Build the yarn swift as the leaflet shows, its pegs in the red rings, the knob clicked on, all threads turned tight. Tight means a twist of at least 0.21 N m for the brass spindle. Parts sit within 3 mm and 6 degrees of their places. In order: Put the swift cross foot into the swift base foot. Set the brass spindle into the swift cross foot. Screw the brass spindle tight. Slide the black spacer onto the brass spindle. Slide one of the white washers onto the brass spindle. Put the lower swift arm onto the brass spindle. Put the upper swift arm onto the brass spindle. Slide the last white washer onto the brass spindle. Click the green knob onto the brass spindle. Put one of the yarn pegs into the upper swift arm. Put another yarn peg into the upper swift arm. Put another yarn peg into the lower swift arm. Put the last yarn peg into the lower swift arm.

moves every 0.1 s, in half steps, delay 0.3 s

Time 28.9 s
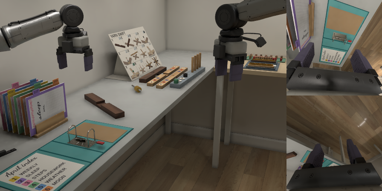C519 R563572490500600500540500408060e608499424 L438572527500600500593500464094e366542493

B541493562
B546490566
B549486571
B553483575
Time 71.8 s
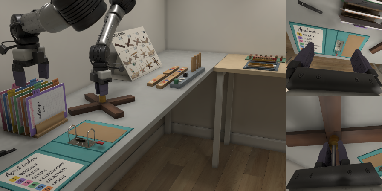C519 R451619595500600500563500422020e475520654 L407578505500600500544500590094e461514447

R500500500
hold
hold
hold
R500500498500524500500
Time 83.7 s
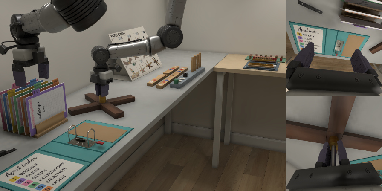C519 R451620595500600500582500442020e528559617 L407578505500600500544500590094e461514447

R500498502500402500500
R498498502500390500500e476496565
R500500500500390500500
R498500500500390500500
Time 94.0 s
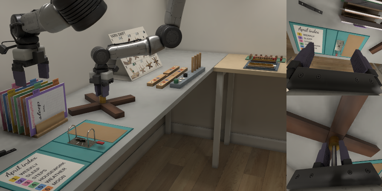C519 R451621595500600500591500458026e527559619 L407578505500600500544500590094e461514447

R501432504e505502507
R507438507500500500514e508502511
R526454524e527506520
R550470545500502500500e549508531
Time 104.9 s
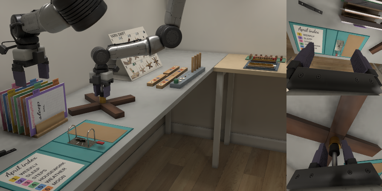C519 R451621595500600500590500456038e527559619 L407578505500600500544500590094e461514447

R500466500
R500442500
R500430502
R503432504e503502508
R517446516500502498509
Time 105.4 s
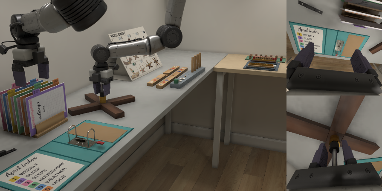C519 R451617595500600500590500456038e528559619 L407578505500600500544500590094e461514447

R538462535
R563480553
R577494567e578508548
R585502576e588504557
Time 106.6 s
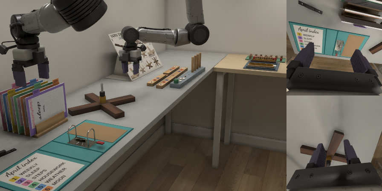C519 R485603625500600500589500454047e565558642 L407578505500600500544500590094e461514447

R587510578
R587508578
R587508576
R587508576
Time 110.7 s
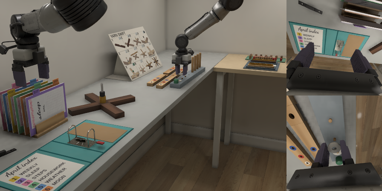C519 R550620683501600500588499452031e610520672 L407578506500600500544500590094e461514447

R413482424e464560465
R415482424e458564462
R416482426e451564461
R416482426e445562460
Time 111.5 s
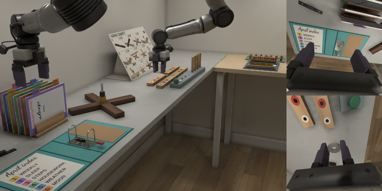C519 R517610654501600500588499453031e596539660 L407578505500600500544500590094e461514447

R415484424
R415484424500498502500e418540454
R415482424e414534455
R416482426e411528451
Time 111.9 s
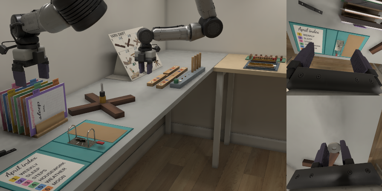C519 R499606638501600499588499453031e581551650 L407578505500600500544500590094e461514447

R415482424e409522447
R415482424e409516447
R416482426500498500500e408510445
R418484426e409504447
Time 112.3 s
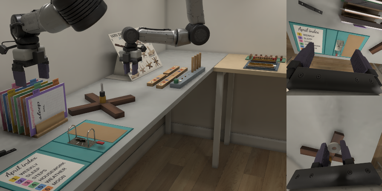C519 R481603622500600500589500454031e563559640 L407578505500600500544500590094e461514447

R418488428e411498449
R422494431e418492452
R436508443
R453520459
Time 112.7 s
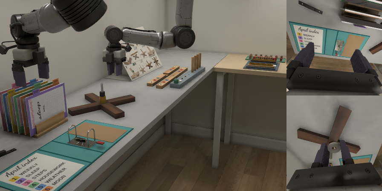C519 R463599607501600500589500455031e544561629 L407578505500600500544500590094e461514447

R476526477
R491524493
R500516500
hold
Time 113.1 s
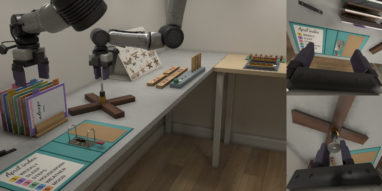C519 R451602596500600500589500455031e530559620 L407578505500600500544500590094e461514447

hold
hold
hold
hold
hold
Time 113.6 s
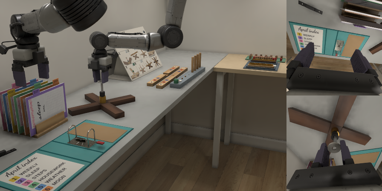C519 R451604595500600500589500455031e529559619 L407578505500600500544500590094e461514447

R500500502
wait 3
R500504498
R501510496
R501518496
R502524498
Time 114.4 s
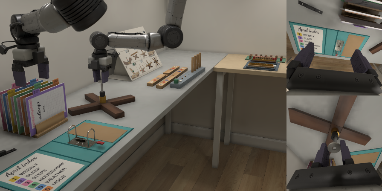C519 R451604596500600500589500455031e529559619 L407578505500600500544500590094e461514447

R502536500
R500546500
R500540500
R500526502
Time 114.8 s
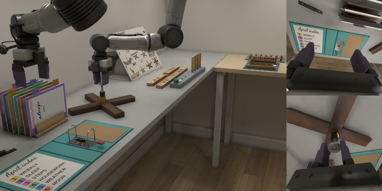C519 R451608595500600500589500455031e529559619 L407578505500600500544500590094e461514447

R500512502e497500509
R500504500
hold
hold
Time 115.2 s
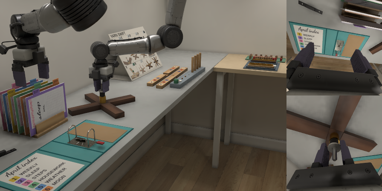C519 R451615595500600500589500455031e529559618 L407578505500600500544500590094e461514447

R500500500500500500516
hold
hold
hold
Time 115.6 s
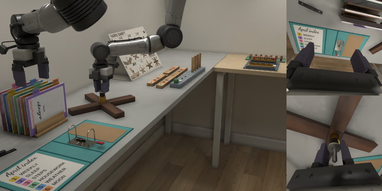C519 R451616595500600500589500455031e528559619 L407578505500600500544500590094e461514447

hold
hold
R500494500
R500484500
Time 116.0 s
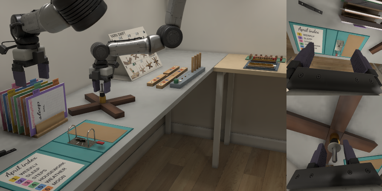C519 R451616595500600500589500455047e528559619 L407578505500600500544500590094e461514447

R500468500
R500448500
R503442508
R511448519
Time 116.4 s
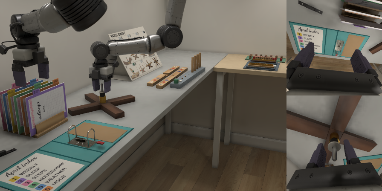C519 R451614595500600500589500455047e528559619 L407578505500600500544500590094e461514447

R524464539500500500505
R540480563e542508546
R552496585e554508562
R558506596e563504565
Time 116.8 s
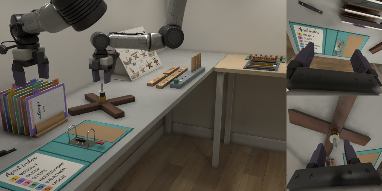C519 R452604597500600500589500455047e530559620 L406578505500600500544500590094e461514447

R560512596e566500562
R560512596e566496562
R560512598e566492562
R562512598502498498500e564486561
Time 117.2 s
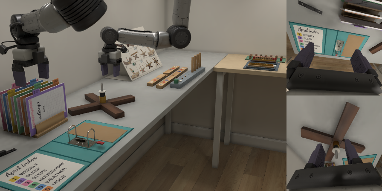C519 R462601613500600500589500455052e541561631 L407578506500600500544500590094e461514447

R560512598e564482559
R560514596e564478557
R560514598e564474557
R560512598500500500500e561470555
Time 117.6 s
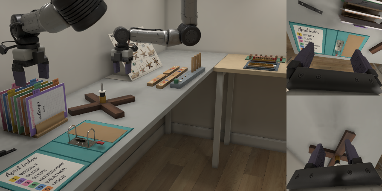C519 R474604633500600500590500455052e555559644 L407578505500600500544500590094e461514447

R560512598e559466554
R560512596e554464550
R560512596e552462549
R560512598
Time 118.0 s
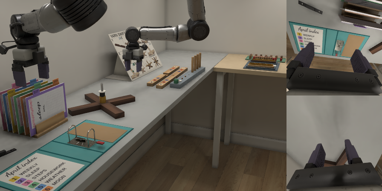C519 R487607653500600500590500456052e568554656 L407578505500600500544500590094e461514447

R560512598
R560512598
R561512596500498500500
R560512596
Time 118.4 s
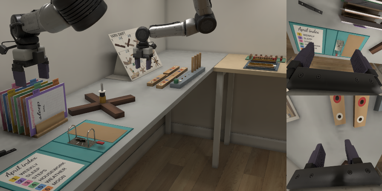C519 R499609674500600500590500456052e579546666 L407578505500600500544500590094e461514447

R560512598e524460539
R560512598e520462537
R560514596e513468532
R556518588
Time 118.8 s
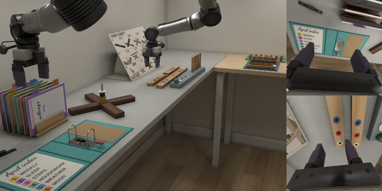C519 R512612694500600500590500457052e586538674 L407578505500600500544500590094e461514447

R549526577
R538534561
R522538539
R511534517
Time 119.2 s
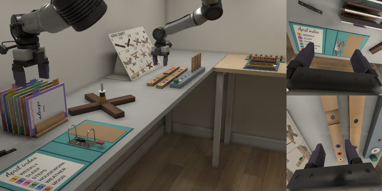C519 R524615714500600500590500457052e589531681 L407578506500600500544500590094e461514447

R503522504
hold
hold
hold
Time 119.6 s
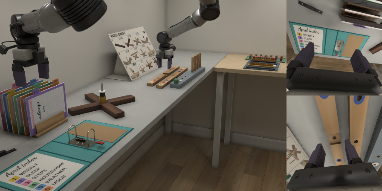C519 R530622723500600500590500457052e585533682 L407578505500600500544500590094e461514447

R500510498
R500520498
R498536498
R500546500
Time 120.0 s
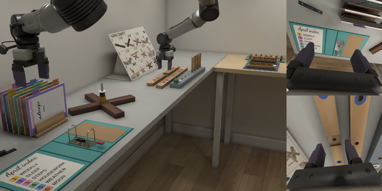C519 R530623723500600500590500457052e585533681 L407578505500600500544500590094e461514447

R500542500
R500528498
R498512500
R500504500
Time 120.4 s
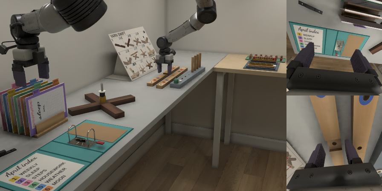C519 R530630723500600500590500457052e581537680 L407578505500600500544500590094e461514447

hold
R502500500500500502460
R500500500500500502460
R500500500500500500460
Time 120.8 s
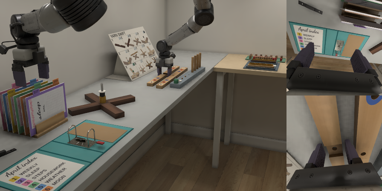C519 R530634723500600500590500457052e578538679 L407578505500600500544500590094e461514447

hold
hold
R500500500500500500460
R500500500500500500464
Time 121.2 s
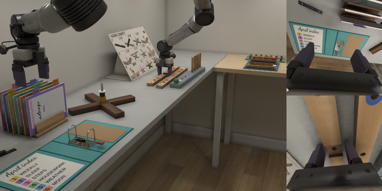C519 R530634723500600500590500457052e578538679 L407578505500600500544500590094e461514447

hold
R500498500
R500490500
R500478500
R497462494500496500500
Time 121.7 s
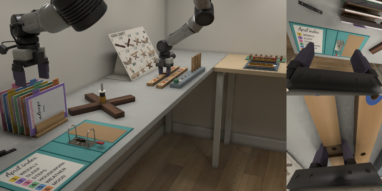C519 R530634723500600500590500457036e578538679 L407578505500600500544500590094e461514447

R493452483500492500500
R483450456500484500500
R473456429500474500500
R465462406500468500500e528486496
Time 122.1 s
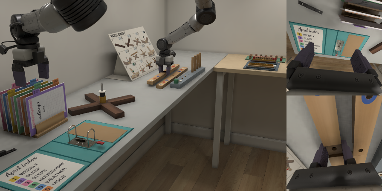C519 R530630722500600500590500457036e581537679 L407578505500600500544500590094e461514447

R462468399498464500500e519492495
R460472397498462500500e509500493
R457474395498462500500e501506492
R453472396500462500500
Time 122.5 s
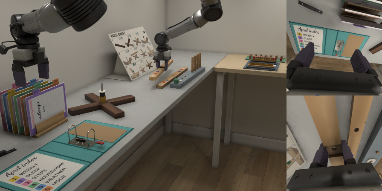C519 R525620709500600501596500473036e589533679 L407578505500600500544500590094e461514447

R452472398500462500500
R450472399498462500500
R450472399498462500500
R448472401500462500500
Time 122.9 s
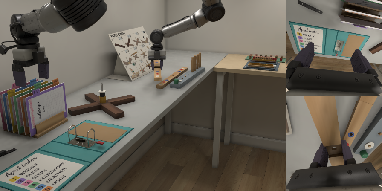C519 R516614687500600501600500501036e589534677 L407578505500600500544500590094e461514447

R446472403500462500500
R442472402498462500500
R440472404498462500500
R439472406500462500500e430536479
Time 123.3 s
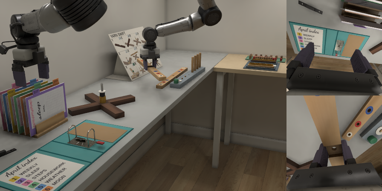C519 R505608666500600501596500529036e584539674 L407578505500600500544500590094e461514447

R437472407500462500500
R435472409500462500500
R435472409500462500500
R432470412500462500500
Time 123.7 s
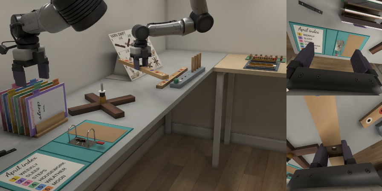C519 R493603646500600500584500554036e571547669 L407578505500600500544500590094e461514447

R430470412498462500500
R428472414498462500500
R428474414500462500500
R426476416500464500500e396502458
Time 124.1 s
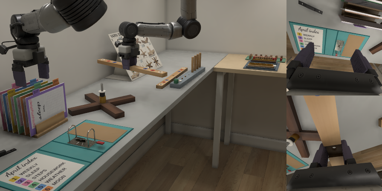C519 R479597627500600501566500576036e553554662 L407578505500600500544500590094e461514447

R427482420500464500500
R432500430500468500500
R444520440498472500500
R463544457498482500500
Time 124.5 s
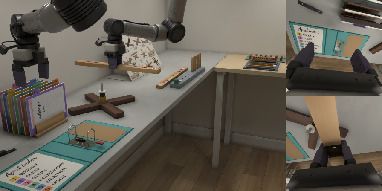C519 R464592609500600500542500591036e532556652 L407578505500600500544500590094e461514447

R478554477500490500500
R493548491500496500500
R498532498
R500516502
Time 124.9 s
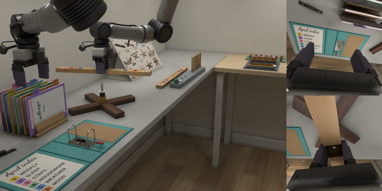C519 R452595596500600500523500597036e518555644 L406578505500600500544500590094e461514447

hold
hold
R500506500
R500514500
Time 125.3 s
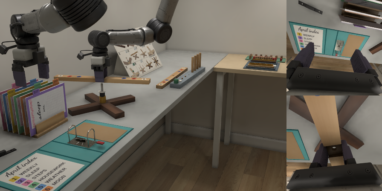C519 R451603595500600500521500598036e518555642 L407578505500600500544500590094e461514447

R500520500
R500522502
R500532500
R500540500
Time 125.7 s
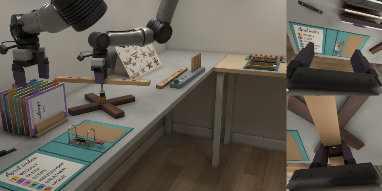C519 R451605595500600500521500598036e518555642 L407578505500600500544500590094e461514447

R500536500
R500524502
R500510500
hold
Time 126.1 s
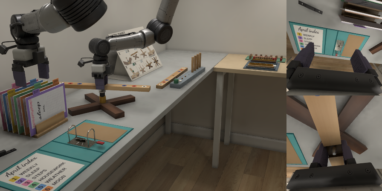C519 R451612595500600500521500598036e518555641 L407578505500600500544500590094e461514447

hold
R500502500500500500514
hold
hold
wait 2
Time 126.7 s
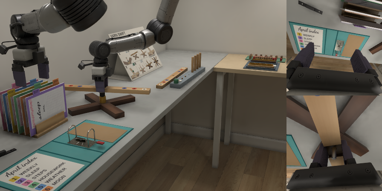C519 R451614595500600500521500598036e518555640 L407578506500600500544500590094e461514447

hold
R500494500
R500484500
R500470500
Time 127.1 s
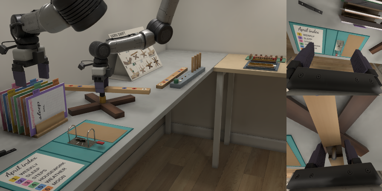C519 R451615595500600500521500598050e518556640 L407578505500600500544500590094e461514447

R500454500e494496515
R503448508500502500500
R511454519500506500500
R528470534500514500503
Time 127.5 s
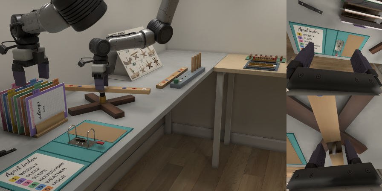C519 R451610595500600500521500598050e518555640 L407578505500600500544500590094e461514447

R545484556500524500500
R558494576500532498500
R566504585500534498500
R568510588500536500500
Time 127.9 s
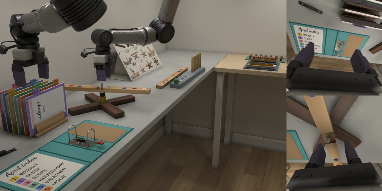C519 R455602600500600500528500596050e521555645 L406578505500600500544500590094e461514447

R568512588500536500500
R567512591500536500500e587484549
R566512589502536500500e585478550
R569512590502538500500
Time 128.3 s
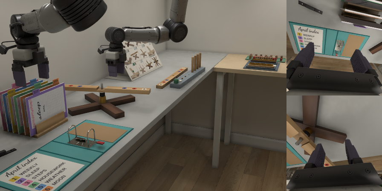C519 R469602618500600500551500586053e538556655 L407578505500600500544500590094e461514447

R568512588500538500500
R566512589500536500500
R566512589500536500500
R569512590500536500500
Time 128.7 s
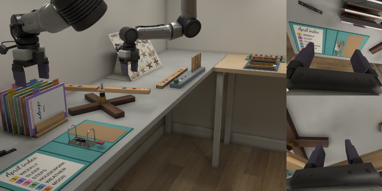C519 R483605637500600500573500569053e556552665 L407578505500600500544500590094e461514447

R569512590500536500500
R569512590500538500500e564454533
R568512588500538500500
R568512588502536500500
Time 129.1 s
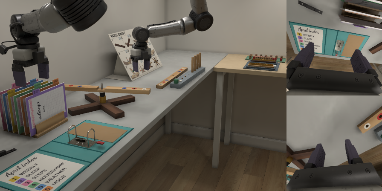C519 R497607655500600500588500547053e573545672 L407578505500600500544500590094e461514447

R568512588502536500500
R568512588500536500500
R569510590500536500500
R567510591500536500500
